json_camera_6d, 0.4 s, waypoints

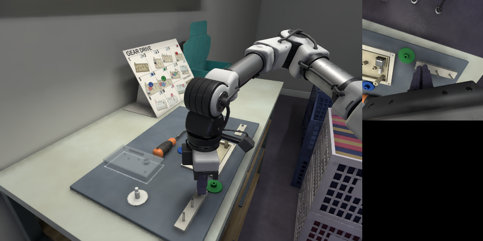R 47 154 498, 1 88 47, 2 47 -88, 3. Camera 418, 0 -88 -47
{"arm": {"position": [0.047, 0.154, 0.498], "rotation": [1.000, -0.017, 0.016, 0.022, 0.467, -0.884], "gripper": 0.003}}

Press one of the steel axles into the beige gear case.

{"arm": {"position": [0.049, 0.133, 0.493], "rotation": [0.999, -0.028, 0.040, 0.048, 0.467, -0.883], "gripper": 0.000}}
